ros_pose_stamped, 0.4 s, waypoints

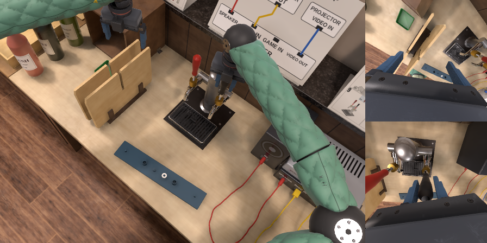R 837 -308 289, 0 0 -100, -11 -99 0, 36. L 875 42 341, 0 0 -100, 0 -100 0, 110. Base. Camera 269 -274 1073, 45 7 -89, 27 -96 6
right_pose: {position: {x: 0.8373, y: -0.3083, z: 0.2894}, orientation: {x: -0.998, y: 0.055, z: -0.001, w: 0.001}}
right_gripper: {position: 0.0364}
left_pose: {position: {x: 0.8750, y: 0.0423, z: 0.3410}, orientation: {x: -1.000, y: -0.001, z: 0.001, w: 0.001}}
left_gripper: {position: 0.1100}
base: {forward: 0.0000, left: 0.0000, turn_left: 0.000}

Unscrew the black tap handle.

right_pose: {position: {x: 0.8368, y: -0.3077, z: 0.2903}, orientation: {x: -0.864, y: 0.503, z: -0.001, w: 0.001}}
left_pose: {position: {x: 0.8746, y: 0.0424, z: 0.3414}, orientation: {x: -1.000, y: 0.000, z: 0.001, w: 0.001}}
